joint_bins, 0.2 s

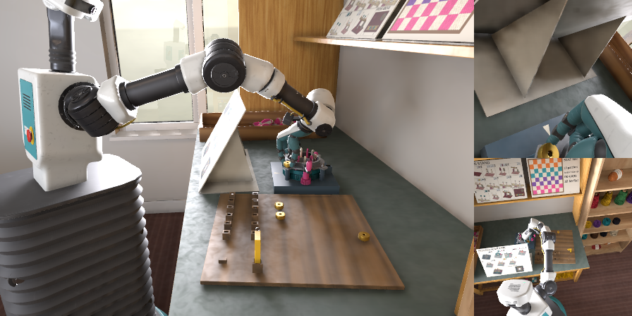R joints -50 138 63 11 71 57, 545 -376 91, 0 0 -100, 11 99 0, 9, tips 12 30 124, 16 63 125, 6 45 63, -10 42 56, -22 42 51. Torso joints 237. Base. Camera -241 -1035 477, 62 71 -34, 75 -66 -2

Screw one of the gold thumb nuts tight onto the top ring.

127 128 127 130 128 130 0 128 128 128 128 128 128 128 128 128 128 129 127 128 128 128 128 128 128 128
